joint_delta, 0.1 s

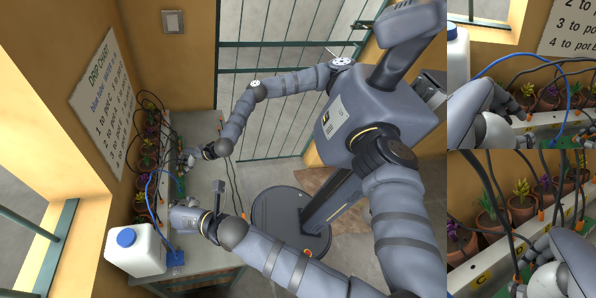R joints 72 -3 -97 69 22 -72 145, 648 135 68, 42 48 -77, 75 -66 0, 8, tips 15 31 124, 15 63 125, 7 44 74, -10 40 66, -22 39 59. L joints 98 82 -111 108 83 -19 68, 571 324 196, 27 -71 -65, -93 -36 0, 9, tips 15 -30 125, 15 -64 126, 6 -43 74, -10 -40 66, -22 -39 60. Torso joints 656. Base. Camera 445 585 751, 5 -66 -75, -99 -14 6

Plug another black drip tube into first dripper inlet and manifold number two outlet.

R500501500502500500500496t500505500i500497501m500500500r500500500l501500499 L500500500500500500500501t500500500i500500500m500499500r500500500l500500500 B500500500
